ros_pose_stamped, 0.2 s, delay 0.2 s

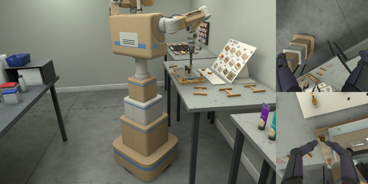R 411 -220 911, 0 0 -100, -86 -51 0, 21, tips 0 -19 146, 0 18 147. L 391 429 1129, 0 0 -100, 98 18 0, 126, tips 0 101 127, 0 -103 129. Base. Camera -1158 -1090 1412, 65 65 -40, 68 -73 -6
right_pose: {position: {x: 0.4113, y: -0.2200, z: 0.9113}, orientation: {x: -0.869, y: 0.494, z: -0.001, w: 0.000}}
right_gripper: {position: 0.0210}
right_thumb: {thumb_x: 0.0000, thumb_y: -0.0192, thumb_z: 0.1456}
right_index: {index_x: 0.0000, index_y: 0.0185, index_z: 0.1466}
left_pose: {position: {x: 0.3907, y: 0.4295, z: 1.1293}, orientation: {x: -0.639, y: -0.769, z: 0.001, w: 0.000}}
left_gripper: {position: 0.1261}
left_thumb: {thumb_x: 0.0000, thumb_y: 0.1011, thumb_z: 0.1265}
left_index: {index_x: 0.0000, index_y: -0.1027, index_z: 0.1287}
base: {forward: 0.0000, left: 0.0000, turn_left: 0.000}

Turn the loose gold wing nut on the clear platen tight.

right_pose: {position: {x: 0.4111, y: -0.2203, z: 0.8915}, orientation: {x: -0.778, y: 0.628, z: -0.002, w: -0.001}}
right_gripper: {position: 0.0205}
right_index: {index_x: 0.0000, index_y: 0.0180, index_z: 0.1468}
left_pose: {position: {x: 0.3909, y: 0.4294, z: 1.1296}, orientation: {x: -0.639, y: -0.769, z: 0.001, w: 0.001}}
left_thumb: {thumb_x: 0.0000, thumb_y: 0.1017, thumb_z: 0.1259}
left_index: {index_x: 0.0000, index_y: -0.1026, index_z: 0.1288}
base: {forward: 0.0001, left: 0.0001, turn_left: 0.000}
